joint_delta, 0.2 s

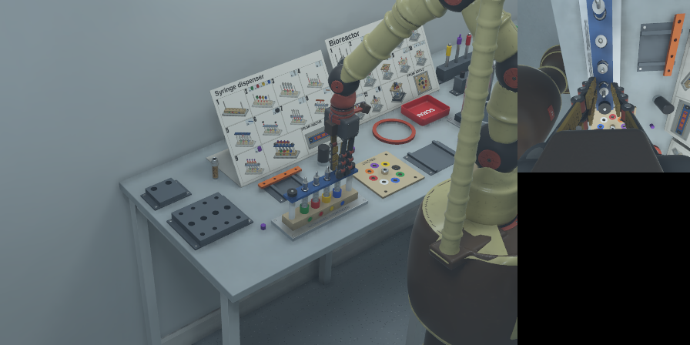R joints -24 -5 40 109 0 35 -67, 415 169 138, 0 -1 -100, 100 3 0, 28. Torso joints 271. Base. Camera -959 1381 1460, 66 -45 -59, -57 -82 -1

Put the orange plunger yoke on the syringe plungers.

R500497496501500507500500 B500500500
